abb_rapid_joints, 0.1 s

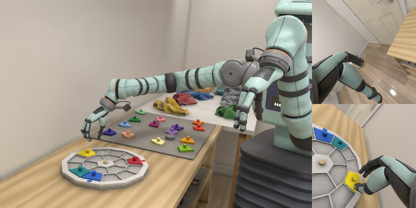R joints 8 73 1 90 77 -65 40, 483 -565 86, 1 0 -100, 96 -29 1, 25, tips 13 20 104, 21 58 106, 5 58 105. L joints 78 -10 11 89 52 -161 80, 574 52 327, 0 0 -100, -100 0 0, 81, tips 13 10 103, 18 -89 104, 3 -89 105. Torso joints 236. Base. Camera 1188 305 504, -75 -62 -24, -65 75 8
T_ROB_R: MoveAbsJ [8.4,73.3,1.3,89.5,77.3,-65.4,40.3], vmax, fine, tool0;
T_ROB_R: g_MoveTo 25.5;
T_ROB_R: Set_thumb [12.9,20.3,104.4];
T_ROB_R: Set_index [20.6,58.4,105.7];
T_ROB_R: Set_middle [5.0,58.4,104.9];
T_ROB_L: MoveAbsJ [78.2,-10.4,10.8,88.8,52.3,-160.9,79.7], vmax, fine, tool0;
T_ROB_L: g_MoveTo 80.6;
T_ROB_L: Set_thumb [12.7,10.3,103.3];
T_ROB_L: Set_index [17.8,-89.0,104.3];
T_ROB_L: Set_middle [3.4,-89.5,105.3];
Set_torso [236.5];
Set_base [0.0,0.0,0.0];

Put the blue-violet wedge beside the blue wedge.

T_ROB_R: MoveAbsJ [-6.2,75.7,10.8,95.4,70.6,-68.9,61.2], vmax, fine, tool0;
T_ROB_R: g_MoveTo 25.8;
T_ROB_R: Set_thumb [12.5,20.2,104.5];
T_ROB_R: Set_index [20.6,57.6,105.7];
T_ROB_R: Set_middle [5.0,58.4,104.8];
T_ROB_L: MoveAbsJ [78.3,-10.3,10.8,88.7,52.4,-160.9,79.8], vmax, fine, tool0;
